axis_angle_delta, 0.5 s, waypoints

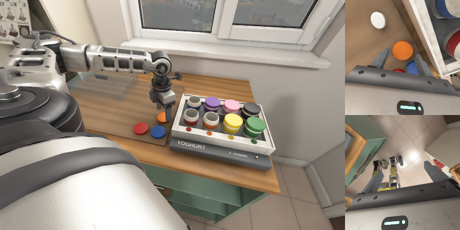R 310 -290 285, 0 0 -100, 0 -100 0, 110. L 354 375 49, 0 0 -100, -24 -97 0, 70. Base. Head 46 45. Camera 97 58 445, 49 50 -71, 72 -70 0

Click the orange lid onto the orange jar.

right position: 0.0 0.0 0.0
left position: 0.1 -0.1 -2.5; rotation: 0.16 -0.81 0.56 0.1
base: 0.0 0.0 0.0
